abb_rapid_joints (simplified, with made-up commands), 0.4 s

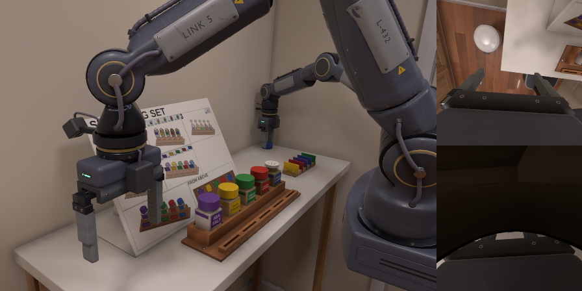R joints 21 68 -16 36 -4 68 -23, 616 -469 18, -1 0 -100, -3 -100 0, 47. L joints 8 27 -42 87 4 57 -46, 398 514 158, 0 0 -100, 0 -100 0, 110. Torso joints 577. Base. Camera 59 808 427, 51 -81 -29, -84 -54 3
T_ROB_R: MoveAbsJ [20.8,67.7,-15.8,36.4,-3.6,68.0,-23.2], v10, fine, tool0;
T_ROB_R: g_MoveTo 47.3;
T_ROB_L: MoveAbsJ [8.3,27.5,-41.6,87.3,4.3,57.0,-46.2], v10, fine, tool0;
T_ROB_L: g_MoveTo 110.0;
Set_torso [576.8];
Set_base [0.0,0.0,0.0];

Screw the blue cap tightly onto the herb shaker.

T_ROB_R: MoveAbsJ [18.4,63.1,-16.2,43.8,-4.1,65.5,-22.4], v80, fine, tool0;
T_ROB_R: g_MoveTo 37.5;
T_ROB_L: MoveAbsJ [8.4,27.4,-41.6,87.4,4.4,57.0,-46.3], v10, fine, tool0;
Set_base [0.2,-0.1,0.0];
